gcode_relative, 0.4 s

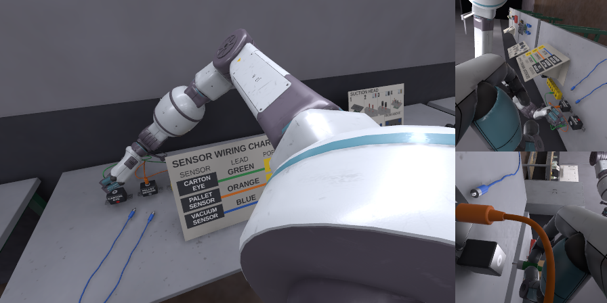R 770 -261 103, 70 47 -53, -50 86 10, 0, tips 26 42 133, 28 69 136, 9 56 79. L 666 148 371, 42 -64 -64, 80 60 -6, 15, tips 24 -33 133, 26 -83 135, 9 -54 93. Base. Head -61 39. Camera 134 -75 647, 38 -68 -63, -87 -48 0

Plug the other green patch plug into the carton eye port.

T1 G91 G1 X0.2 Y0.0 Z-2.3
T1 M100 (thumb) -0.8 -4.7 2.3
T1 M100 (index) -1.2 4.7 1.3
T2 G91 G1 X0.0 Y0.0 Z0.0 A0.0 B0.0 C0.0 S15.2
